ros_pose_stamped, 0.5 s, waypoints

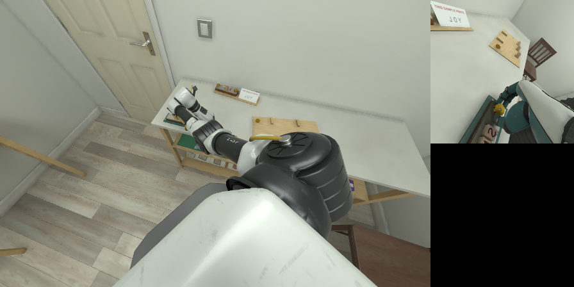R 472 -387 40, 0 0 -100, -83 -56 0, 21, tips 15 29 124, 24 65 125, 6 65 125, -10 43 56, -22 42 51. Base. Head -43 58. Camera 46 -50 708, 38 -35 -85, -68 -73 0
pose: {position: {x: 0.4724, y: -0.3865, z: 0.0402}, orientation: {x: -0.882, y: 0.471, z: -0.001, w: 0.001}}
gripper: {position: 0.0213}
thumb: {thumb_x: 0.0146, thumb_y: 0.0286, thumb_z: 0.1243}
index: {index_x: 0.0238, index_y: 0.0652, index_z: 0.1254}
middle: {middle_x: 0.0057, middle_y: 0.0645, middle_z: 0.1247}
ring: {ring_x: -0.0101, ring_y: 0.0433, ring_z: 0.0562}
little: {little_x: -0.0221, little_y: 0.0421, little_z: 0.0511}
base: {forward: 0.0000, left: 0.0000, turn_left: 0.000}
head: {pan: -0.746, tilt: 1.018}

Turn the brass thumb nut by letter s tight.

pose: {position: {x: 0.4715, y: -0.3869, z: 0.0491}, orientation: {x: -0.998, y: 0.064, z: 0.003, w: 0.002}}
gripper: {position: 0.0279}
thumb: {thumb_x: 0.0146, thumb_y: 0.0251, thumb_z: 0.1244}
index: {index_x: 0.0239, index_y: 0.0684, index_z: 0.1255}
middle: {middle_x: 0.0057, middle_y: 0.0686, middle_z: 0.1248}
ring: {ring_x: -0.0102, ring_y: 0.0429, ring_z: 0.0571}
little: {little_x: -0.0218, little_y: 0.0421, little_z: 0.0512}
base: {forward: 0.0000, left: 0.0000, turn_left: 0.001}
